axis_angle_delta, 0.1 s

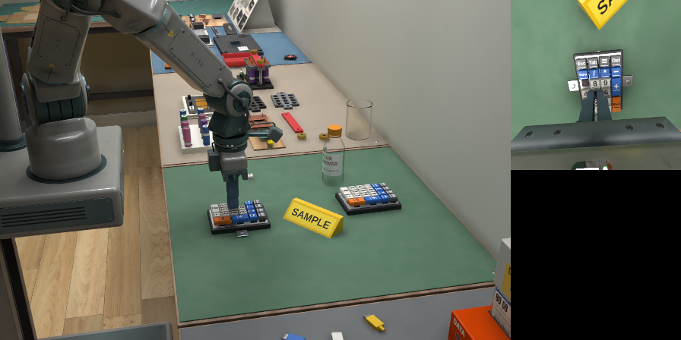R 392 -153 44, -1 1 -100, -1 -100 -1, 4. Base. Camera 249 -1245 652, 15 88 -44, 98 -18 -2

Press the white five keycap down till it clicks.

position: 0.0 0.0 -0.3; gripper: 0.7
base: 0.0 0.0 0.0
